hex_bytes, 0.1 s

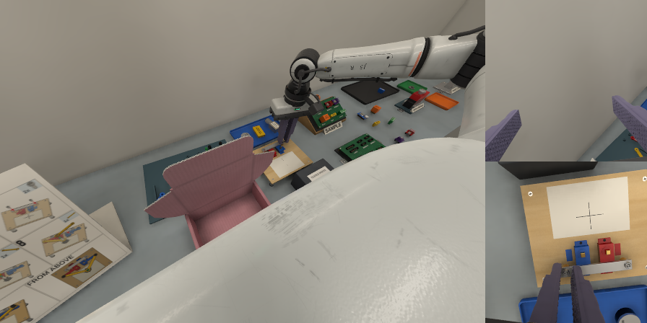R 153 443 423, 0 100 1, -97 0 -23, 15. L -425 -5 68, 11 28 95, 98 13 -15, 128. Base. Head -30 54. Camera 508, 0 81 58, 100 0 0

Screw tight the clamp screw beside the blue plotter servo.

800800800800800800FFF800800800800800800000800800800800800
